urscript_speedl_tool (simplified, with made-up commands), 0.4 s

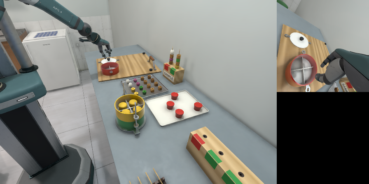R -229 380 973, 16 99 -2, 55 -7 83, 14, tips 15 27 124, 16 68 125, 7 43 74. Base. Camera 1382, -1 58 81, 100 2 0

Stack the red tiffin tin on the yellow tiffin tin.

speedl(in_tool([0.030, 0.022, 0.065, -0.01, 0.00, -0.04]), a=5)
rq_move(218)
set_thumb([0.000, 0.000, 0.000])
set_index([0.000, 0.000, 0.000])
set_middle([0.000, 0.000, 0.000])
set_base([0.000, 0.000, 0.000])
